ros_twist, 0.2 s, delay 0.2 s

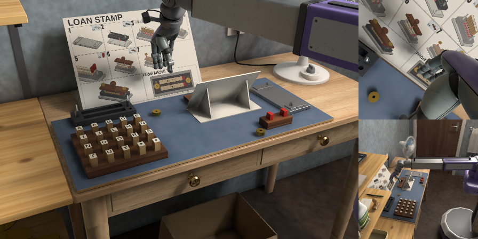R 821 257 148, -26 -3 -97, 96 7 -26, 80, tips 15 0 122, 21 94 122, 4 96 123, -12 96 120, -28 94 102. Base. Camera -160 612 566, 80 -33 -50, -38 -93 1

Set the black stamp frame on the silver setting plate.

twist: {linear: {x: 0.004, y: 0.229, z: -0.049}, angular: {x: 0.02, y: -0.30, z: 0.00}}
gripper: {position: 0.080}
thumb: {thumb_x: 0.000, thumb_y: 0.000, thumb_z: 0.000}
index: {index_x: 0.000, index_y: 0.000, index_z: 0.000}
middle: {middle_x: 0.000, middle_y: 0.000, middle_z: 0.000}
ring: {ring_x: 0.000, ring_y: 0.000, ring_z: 0.000}
little: {little_x: 0.000, little_y: 0.000, little_z: 0.000}
cmd_vel: {linear: {x: 0.000, y: 0.000}, angular: {z: 0.00}}
